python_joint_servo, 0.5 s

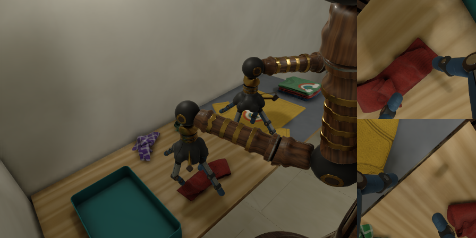R joints 64 40 -115 114 35 -93 -32, 466 -118 125, 1 0 -100, -4 100 0, 89, tips 0 -54 179, 146 0 158, 0 54 179, -144 0 160. L joints 63 -21 -48 113 -16 -99 -106, 444 237 88, 0 0 -100, -7 100 0, 79, tips 0 48 179, 146 0 158, 0 -50 179, -146 0 158. Torso joints 597. Base. Camera -43 625 778, 67 -48 -57, -63 -78 -8
right.servo_j([1.109, 0.691, -2.016, 1.981, 0.602, -1.616, -0.559])
right.gripper.move(0.089)
right.move_thumb(0.000, -0.054, 0.179)
right.move_index(0.146, 0.000, 0.158)
right.move_middle(0.000, 0.054, 0.179)
right.move_ring(-0.144, 0.000, 0.160)
left.servo_j([1.107, -0.366, -0.839, 1.981, -0.274, -1.722, -1.842])
left.gripper.move(0.079)
left.move_thumb(0.000, 0.048, 0.179)
left.move_index(0.146, 0.000, 0.158)
left.move_middle(0.000, -0.050, 0.179)
left.move_ring(-0.146, 0.000, 0.158)
torso.move(0.597)
base.move(0.000, 0.000, 0.000)

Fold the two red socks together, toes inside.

right.move_ring(-0.147, 0.000, 0.157)
left.servo_j([1.102, -0.362, -0.806, 1.869, -0.261, -1.609, -1.847])
left.gripper.move(0.058)
left.move_thumb(0.000, 0.036, 0.179)
left.move_index(0.145, 0.000, 0.159)
left.move_middle(0.000, -0.040, 0.179)
